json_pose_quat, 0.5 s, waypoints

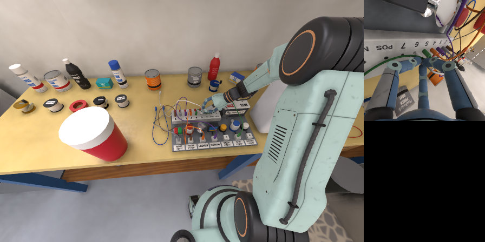R 494 39 93, 17 66 -73, 19 71 68, 4, tips 0 -16 147, 7 0 143, -7 0 143. Base. Head -5 55. Camera 41 204 639, 57 -5 -82, -9 -100 0
{"arm": {"position": [0.494, 0.039, 0.093], "rotation": [0.045, 0.122, 0.923, 0.362], "gripper": 0.004, "thumb": [0.000, -0.016, 0.147], "index": [0.007, 0.000, 0.143], "middle": [-0.007, 0.000, 0.143]}, "base": [0.000, 0.000, 0.000], "head": [-0.086, 0.958]}

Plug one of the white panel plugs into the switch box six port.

{"arm": {"position": [0.495, 0.040, 0.085], "index": [-0.007, -0.003, 0.135], "middle": [0.007, -0.003, 0.134]}}
